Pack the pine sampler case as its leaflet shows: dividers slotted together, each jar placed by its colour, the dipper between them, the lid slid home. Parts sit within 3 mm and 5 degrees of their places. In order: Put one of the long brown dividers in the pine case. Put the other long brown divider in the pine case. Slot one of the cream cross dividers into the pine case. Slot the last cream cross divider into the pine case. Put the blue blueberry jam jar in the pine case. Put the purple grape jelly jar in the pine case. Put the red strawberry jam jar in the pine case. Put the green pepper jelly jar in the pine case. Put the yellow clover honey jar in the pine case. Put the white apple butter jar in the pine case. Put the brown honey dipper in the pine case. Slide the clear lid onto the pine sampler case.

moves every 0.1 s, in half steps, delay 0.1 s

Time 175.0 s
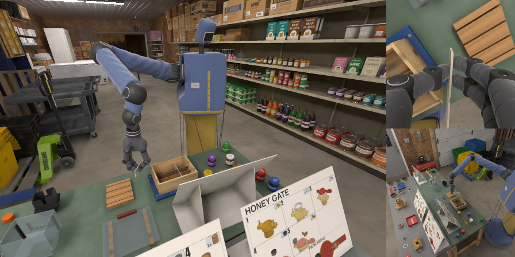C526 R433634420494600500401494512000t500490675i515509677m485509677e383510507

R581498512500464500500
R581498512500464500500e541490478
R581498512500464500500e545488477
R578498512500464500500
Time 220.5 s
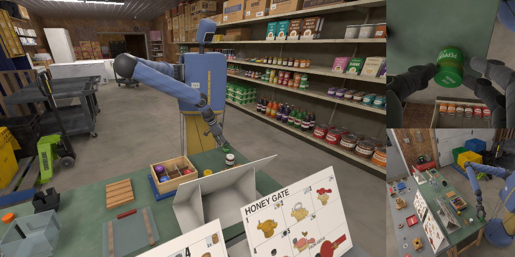C526 R549655506546589505472509596042t500468677i515538678m485528679e417524485

Rt500512496m500485495
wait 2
R502488503500498500500
R501474502500496500500
R501452502500490500500
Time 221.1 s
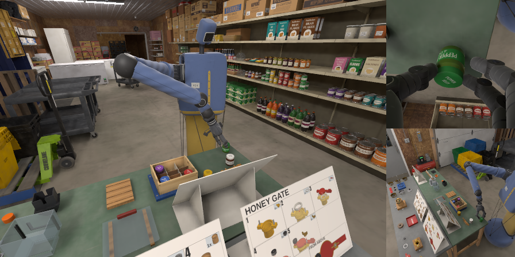C526 R549655506546589506472509595042t500469676i515538678m485529679e417524485

R500432500502482499500
R493416495502474499500e471440528
R483406485502468499500e465432536
R462418469503464498500e450448540
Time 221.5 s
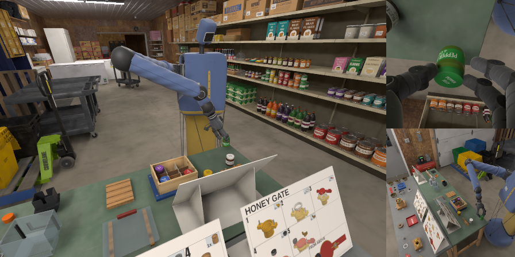C526 R548642506545588511460509591042t500470676i515538678m485529679e414514489

R440442453503464498500e442468539
R423468439503466498500e445482534
R415488435503466498500e453490527
R415496435503468498500e466490522
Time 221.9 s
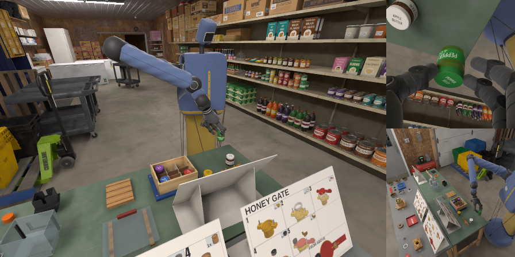C526 R536629497542587524438509578042t500470676i515539678m485529679e403505497

R413496436502470499500e477486519
R416496436502470499500e490482513
R415496435502470499500e499484508
R412496435502470499500e500502500
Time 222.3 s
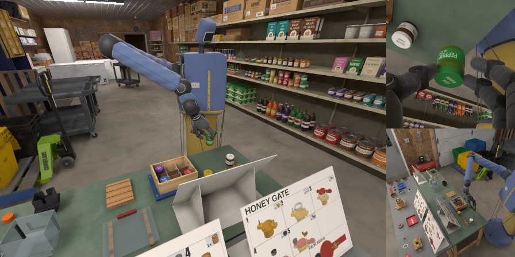C526 R518628482537586534422509562042t500470676i515539678m485529679e397502502

R413496436500470500500e499516493
R413496436500470500500e513514487
R416496436503468500500e526510482
R415496435503468500500e537510476
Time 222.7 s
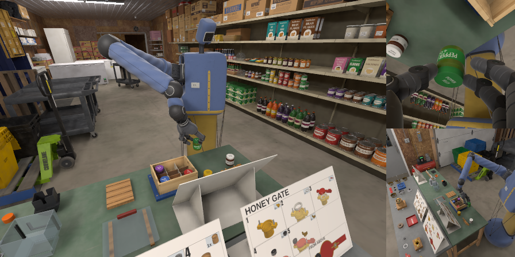C526 R498628468531585543410511543042t500470676i515539678m485529679e396503502

R419502437500470500500e539518472
R436528451500476500500e538532467
R454558468501482502500e540540463
R478570485500490503500e528550468
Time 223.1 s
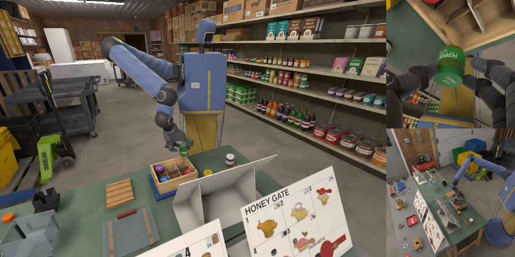C526 R481630455523584549404513523042t500470676i515539678m485529679e401507497

R495566497e507564474
R501552504e501556482
R500536503e504538486
R502518503
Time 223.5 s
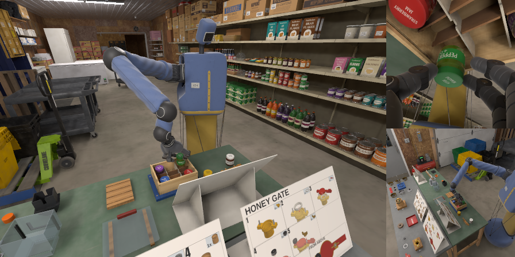C526 R478644452520584550403512519042t500470676i515539678m485529679e403518493

hold
hold
hold
R501510502501498502500
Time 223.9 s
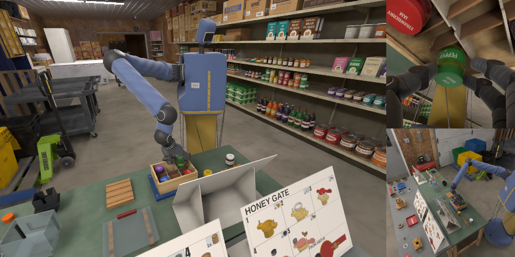C526 R478647452520585550403511519042t500470676i515539678m485529679e403520492

R501524502
R502528503503500500500
R500520503
R500514503
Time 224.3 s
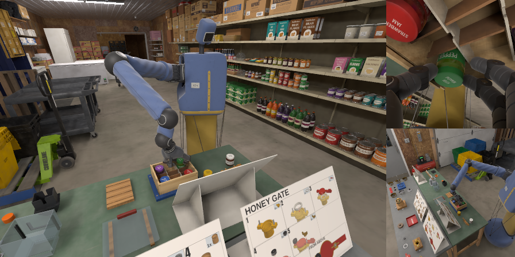C526 R478652453519584551402511519042t500470676i515539678m485529679e405523491

R502508503
R502504503
hold
hold
